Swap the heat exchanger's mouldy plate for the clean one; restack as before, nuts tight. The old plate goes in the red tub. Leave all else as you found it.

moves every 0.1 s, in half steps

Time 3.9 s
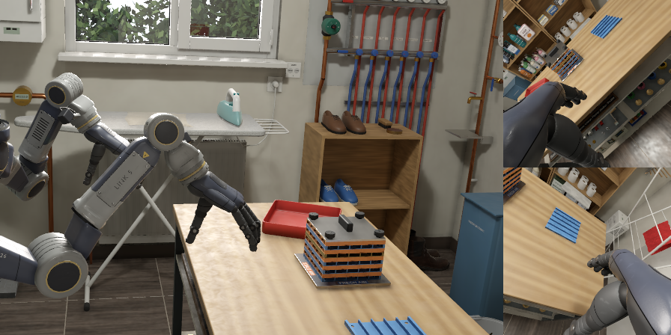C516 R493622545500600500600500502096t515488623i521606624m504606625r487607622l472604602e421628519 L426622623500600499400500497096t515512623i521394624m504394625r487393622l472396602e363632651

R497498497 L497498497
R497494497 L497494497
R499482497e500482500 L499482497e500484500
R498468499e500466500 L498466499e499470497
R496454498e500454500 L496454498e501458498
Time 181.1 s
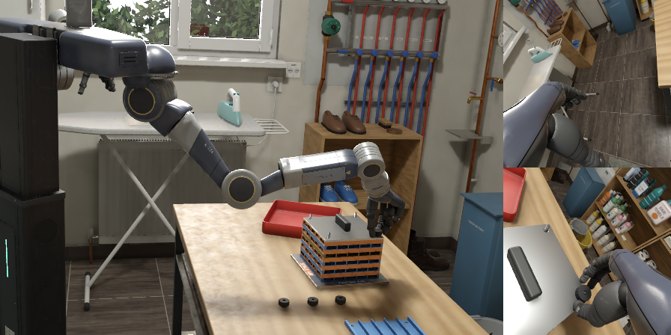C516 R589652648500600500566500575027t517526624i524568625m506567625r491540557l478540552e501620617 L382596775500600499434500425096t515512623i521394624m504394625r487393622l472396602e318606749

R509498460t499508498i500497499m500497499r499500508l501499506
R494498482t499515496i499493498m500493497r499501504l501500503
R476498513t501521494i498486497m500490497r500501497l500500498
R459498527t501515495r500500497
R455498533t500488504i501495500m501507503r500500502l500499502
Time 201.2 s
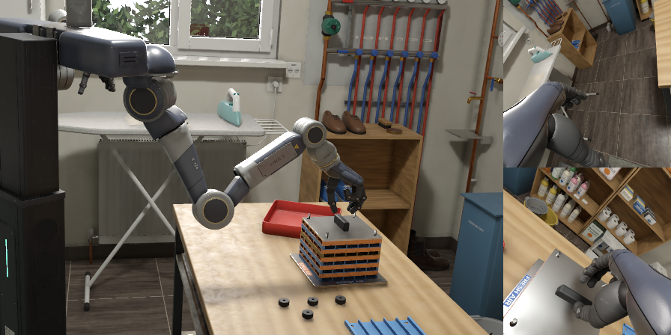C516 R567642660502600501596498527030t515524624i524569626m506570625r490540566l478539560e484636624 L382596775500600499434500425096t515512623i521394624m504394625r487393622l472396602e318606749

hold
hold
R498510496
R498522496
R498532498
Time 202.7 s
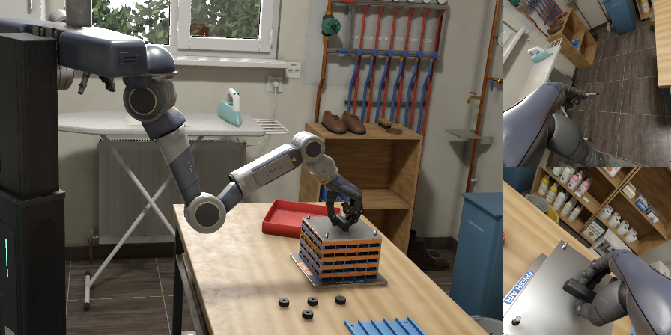C516 R567651659502600501596498527019t515528624i524561625m506563625r490540566l478539560e480638624 L382596775500600499434500425096t515512623i521394624m504394625r487393622l472396602e318606749

Ri500496500m500495500
Rt500503500i500495500m500495500
R498500498t500503500i500501500m500495500
Rt499504501m500499500
Rt500502500i499497499m500498499
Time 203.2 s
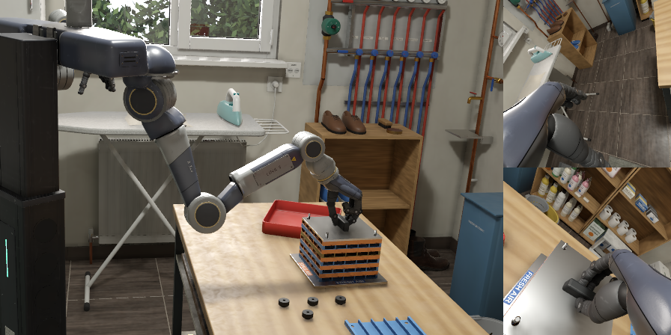C516 R567651659502600501596498527014t515531625i524561625m506560626r490540566l478539560e480638624 L382596775500600499434500425096t515512623i521394624m504394625r487393622l472396602e318606749

Rt500507498i499493499m500495498r500500498l500501498
Rt501512495i499491497m499492496r500500497l501500497
Rt501513495l501501497
R498496498t501514495i498491497m499491496r500500497l501501497
R496488498t501514496r500500497
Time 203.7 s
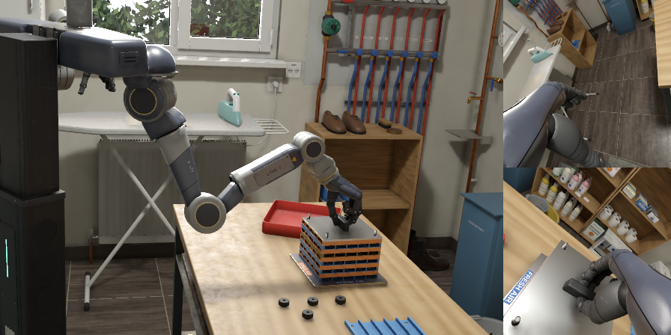C516 R568651659502600501596498527011t515532624i524559625m506559625r490540562l479540556e480638624 L382596775500600499434500425096t515512623i521394624m504394625r487393622l472396602e318606749

R498474498l500500498
R498462498r500500497l500500498
R496462498
R498468498r500501497l500501498
R498480500
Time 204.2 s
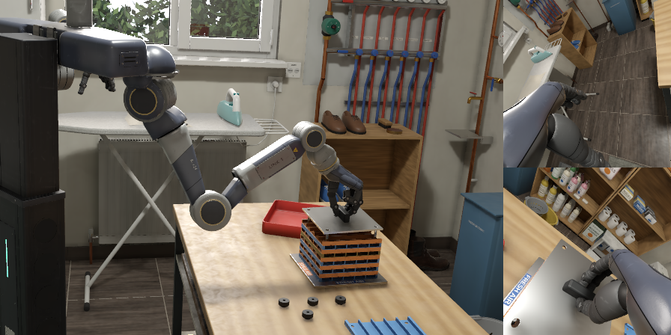C516 R567644659502600501596498527011t515532624i523558625m506558625r490540558l479540553e483637624 L382596775500600499434500425096t515512623i521394624m504394625r487393622l472396602e318606749

R498488500
Rm500493497r500501498l500501498
hold
R496496496
R486494492r499501499
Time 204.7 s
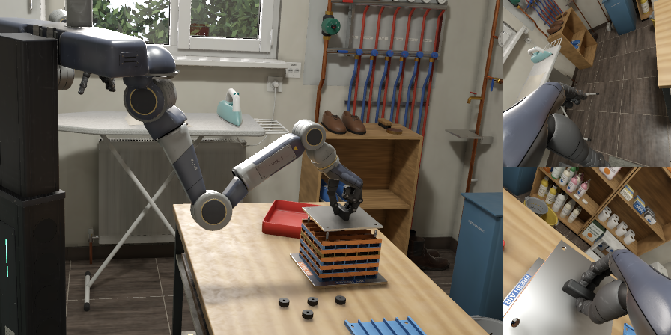C516 R567643659502600501596498527011t515532624i523558625m506558625r490542556l478542551e483636624 L382596775500600499434500425096t515512623i521394624m504394625r487393622l472396602e318606749

R468492485
R437492474
R407494464
R387496455498500502500
R377498451
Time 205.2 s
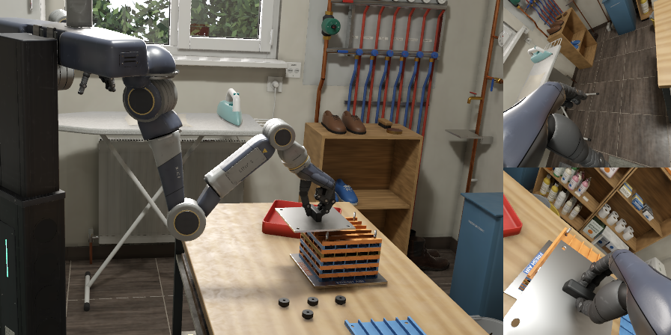C516 R545642650502600500596498526011t515531624i523558625m506558625r490542556l478542551e469643624 L382596775500600499434500425096t515512623i521394624m504394625r487393622l472396602e318606749

R377504451
R383512453500498502500
R401536462
R425566470
R451596479
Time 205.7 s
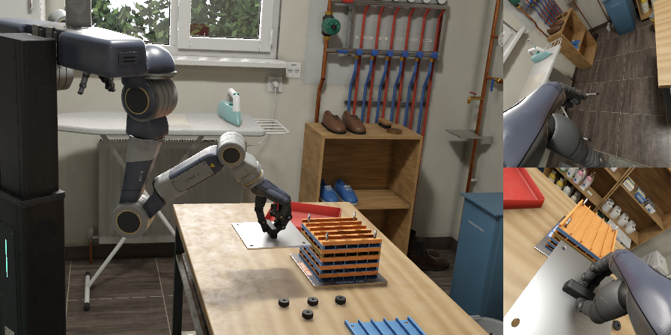C516 R520653639502600500596498527011t515531624i523558625m506558625r490542556l478542551e436647635 L382596775500600499434500425096t515512623i521394624m504394625r487393622l472396602e318606749

R468614485498500502500e398474565
R480610490
R486594494
R492568496
R496544498
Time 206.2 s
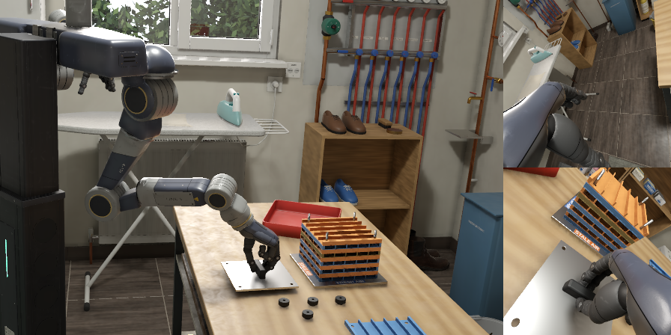C516 R516678638501600499596499527011t515532624i523558625m506558626r490542556l478542551e418641646 L382596775500600499433500425096t515512623i521394624m504394625r487393622l472396602e318606749

R500522498t502515496r500501500
R500512498t502511497i499494498m500495498
R500504498t501504499i500498499m500498499
Rt500499500i500501500m500501500r500499500
Rt500498500i500502500m500502500
Rt500497500i500503500m500503500
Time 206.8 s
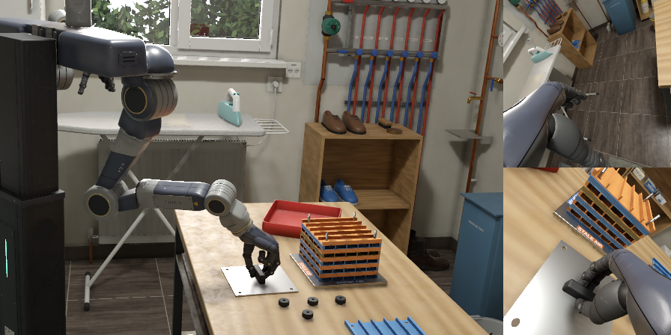C516 R516681638501600499596499527015t515529624i524559626m506560626r490542556l478542551e417641646 L382596775500600499434500425096t515512623i521394624m504394625r487393622l472396602e318606749

Rt500497500i500503500m500503500
hold
Rt500501500i500503500m500503500r500500503l500499504
Rr500499503l500499503
Ri500502500r500499507l501498506
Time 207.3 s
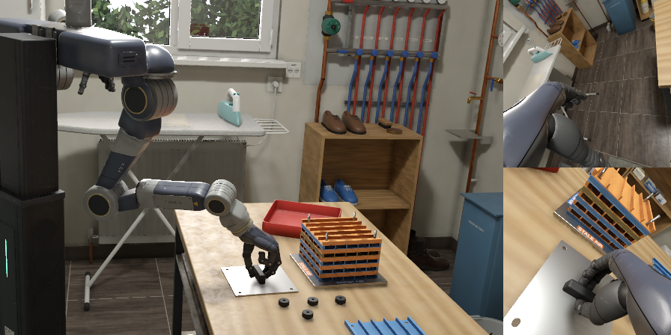C516 R516681638501600499596499527020t515528624i524564625m506564626r490541559l478541554e417641646 L382596775500600499434500425096t515512623i521394624m504394625r487393622l472396602e318606749

Rr500500504l500500503
Rr500500503l500500503
Rr500500502l500500502
Rt500497500i500504500m500504500r500500502
R500488498t500489500i500511500m500511500r500500502
R502470498500498500500r500500502l501500501
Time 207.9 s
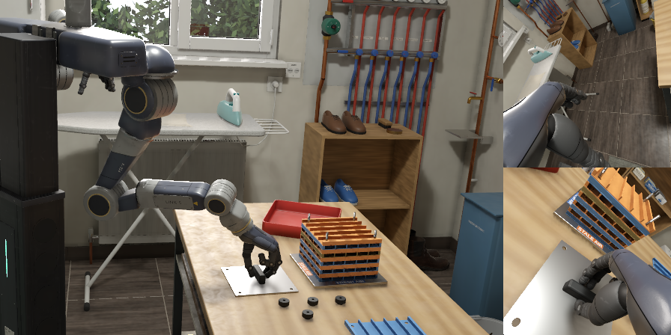C516 R516680638501600499596499527027t515526625i524568626m506568626r490541564l478540558e417641646 L382596775500600499434500425096t515512623i521394624m504394625r487393622l472396602e318606749

R512444502500488500500
R526422509502476500500
R546404515502462500500l500499501
R559396521500450502500
R569404526500440502500
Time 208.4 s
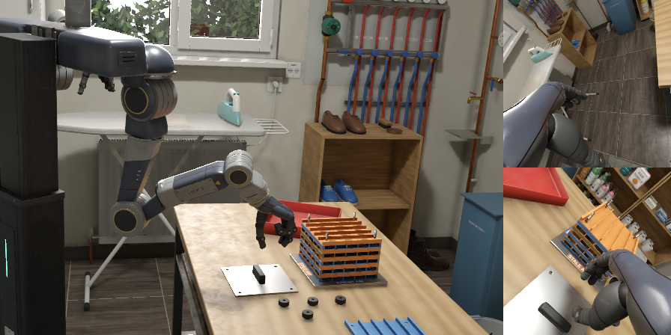C516 R525658642501600500585499552042t515518624i524575626m506575626r490541566l479539559e439647633 L381596775500600499434500425096t515512623i521394624m504394625r487393622l472396602e318606749

R577418528500432502500e668484414
R587444532500424500500
R593468532502420500500
R593484536502418502500
R591494534502422500500
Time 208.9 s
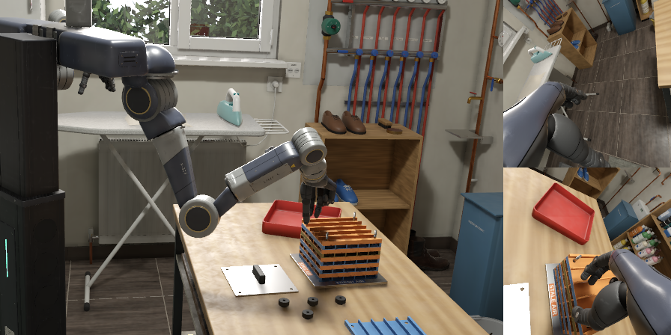C516 R548645651500600499531501595042t515518624i524575626m506575626r490541566l478539560e481636617 L382596775500600499434500425096t515512623i521394624m504394625r487393622l472396602e318606749

R583500532502428500500
R575502530502436498500
R561502526502446498500
R540504517500464498500
R522504509500480498500
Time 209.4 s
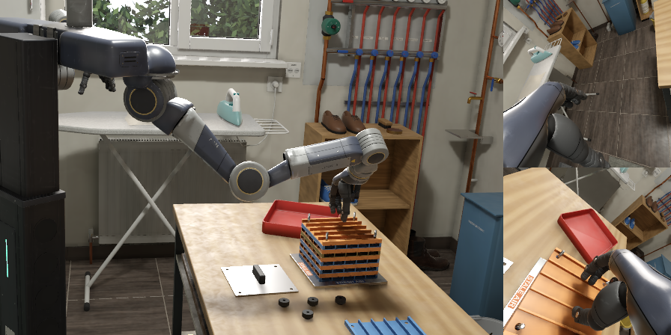C516 R566645659499600500477500597042t515518624i524575626m506575626r490541566l478539560e505615620 L382596775500600499434500425096t515512623i521394624m504394625r487393622l472396602e318606749

hold
hold
hold
R498500498500500500500
hold
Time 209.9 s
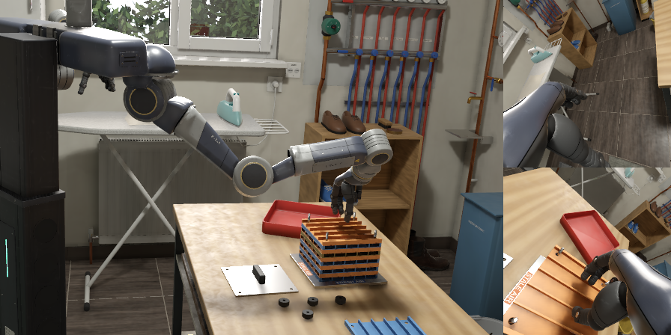C516 R567646659500600500474500596042t515518624i524575626m506575626r490541566l478539560e507613621 L382596775500600499434500425096t515512623i521394624m504394625r487393622l472396602e318606749

R500498500
hold
hold
R496506498
R496516498
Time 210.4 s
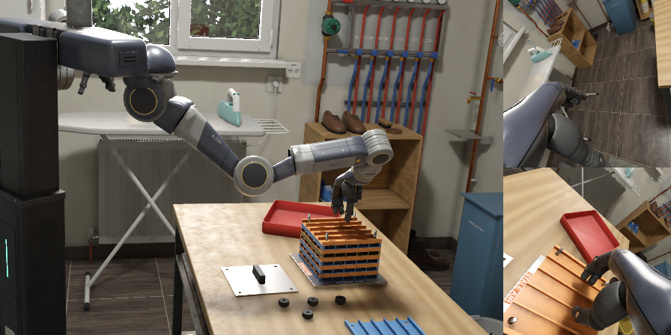C516 R568646659500600500473500596042t515518624i524575626m506575626r490541566l478539560e507613621 L382596775500600499434500425096t515512623i521394624m504394625r487393622l472396602e318606749

R498528498
R498534498
R496532498
R496524498
R498514500
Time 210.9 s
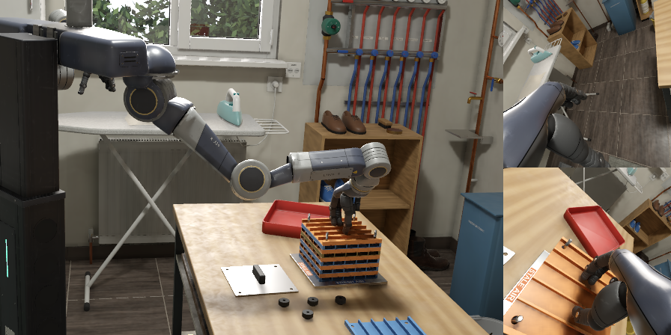C516 R567654659500600500473500596042t515518624i524575626m506575626r490541566l478539560e505616621 L382596775500600499434500425096t515512623i521394624m504394625r487393622l472396602e318606749

R498508500
hold
Rm500501500
Rt500505500i500495500m500496500
Rt500506500m500495500
Ri500494500
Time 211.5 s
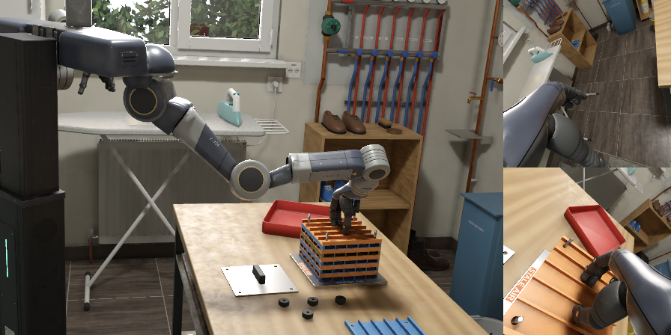C516 R567655659500600500473500596036t515520625i524572626m506572625r490541566l478539560e505616621 L382596775500600499434500425096t515512623i521394624m504394625r487393622l472396602e318606749

Rt500505500i500494500m500495500
Rt500505500i500494500m500495500
R498504498t500501500i500494500m500498500
Rt500505499i500497499m500498499
Rt501511497i499496498m500496498r500500498l501501498
Rt501517496i499494498m500494498r500500497
